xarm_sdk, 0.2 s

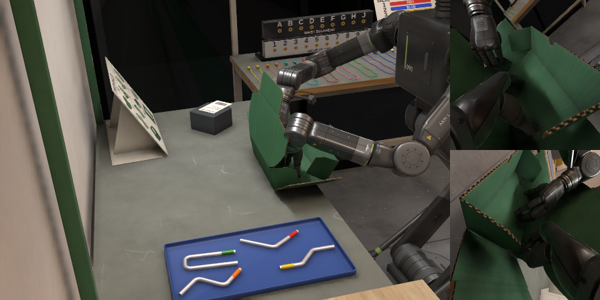R 523 -119 901, 50 -10 -86, 18 98 -1, 0, tips 14 37 124, 20 49 125, 5 51 124, -12 52 121, -27 50 109. L 500 44 865, 2 -3 -100, 4 100 -3, 96, tips 16 13 122, 21 -106 124, 4 -107 125, -13 -107 121, -28 -103 103. Base. Camera 959 1402 1646, -17 -88 -44, -98 21 -6
right.set_servo_cartesian([523.0, -118.6, 900.6, -179.7, 30.4, 169.6])
right.set_gripper_position(0)
right.move_thumb(14.4, 37.4, 123.6)
right.move_index(20.0, 49.0, 125.1)
right.move_middle(4.9, 50.7, 124.0)
right.move_ring(-12.1, 51.5, 121.1)
right.move_little(-27.5, 50.2, 108.9)
left.set_servo_cartesian([499.5, 43.9, 864.7, -178.1, 1.3, 177.9])
left.set_gripper_position(850)
left.move_thumb(15.5, 13.3, 121.7)
left.move_index(21.1, -105.5, 124.3)
left.move_middle(3.8, -106.5, 125.3)
left.move_ring(-12.6, -107.2, 121.5)
left.move_little(-28.0, -103.1, 103.0)
base.move(0.0, 0.0, 0.0)

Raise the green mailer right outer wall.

right.set_servo_cartesian([517.2, -115.5, 891.8, -180.3, 34.0, 168.3])
right.set_gripper_position(5)
right.move_thumb(19.2, 65.9, 110.1)
right.move_index(19.1, 29.7, 116.1)
right.move_middle(5.0, 45.2, 121.1)
right.move_ring(-11.8, 47.9, 119.5)
right.move_little(-25.7, 49.8, 108.8)
left.set_servo_cartesian([496.6, 45.7, 849.0, -178.6, 0.4, 177.3])
left.set_gripper_position(793)
left.move_thumb(11.9, 6.3, 122.9)
left.move_index(21.1, -105.6, 124.2)
left.move_middle(5.8, -96.7, 127.5)
left.move_ring(-12.6, -106.4, 121.5)
left.move_little(-28.3, -104.3, 102.0)
base.move(-0.2, -0.1, 0.0)
